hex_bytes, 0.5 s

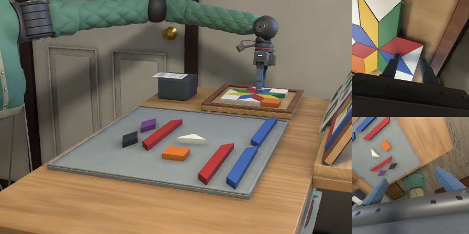R -165 60 1197, 0 100 0, -63 0 -77, 110. L 305 463 1894, -8 98 -21, 33 22 92, 48. Camera 508, 0 29 96, 100 0 0

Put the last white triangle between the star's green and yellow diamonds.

7FE8057FF8008008000008575137537D28087EC90A
